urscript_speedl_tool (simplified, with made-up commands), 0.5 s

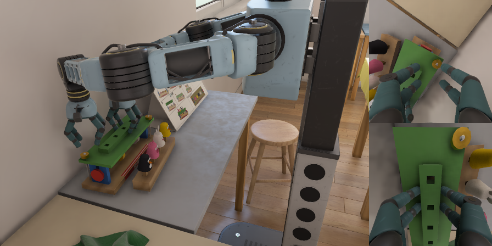R -222 512 943, 1 100 0, 96 -1 -30, 34, tips 19 -25 130, 19 25 130, -19 25 130, -19 -25 130. L -305 467 789, 0 100 0, -98 0 -18, 38, tips 19 27 131, 19 -27 131, -19 -26 131, -19 26 131. Base. Camera 631, -1 47 88, 100 3 0

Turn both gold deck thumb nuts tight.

right: speedl(in_tool([0.000, -0.001, 0.001, 0.00, 0.00, 0.00]), a=5)
right: rq_move(137)
right: set_thumb([0.000, -0.019, 0.002])
right: set_index([0.000, 0.015, 0.002])
right: set_middle([0.000, 0.017, 0.002])
right: set_ring([0.000, -0.022, 0.002])
left: speedl(in_tool([0.001, -0.004, -0.199, 0.00, 0.00, 0.00]), a=5)
left: rq_move(164)
left: set_thumb([0.000, 0.000, 0.000])
left: set_index([0.000, 0.000, 0.000])
left: set_middle([0.000, 0.000, 0.000])
left: set_ring([0.000, 0.000, 0.000])
set_base([0.000, 0.000, 0.000])
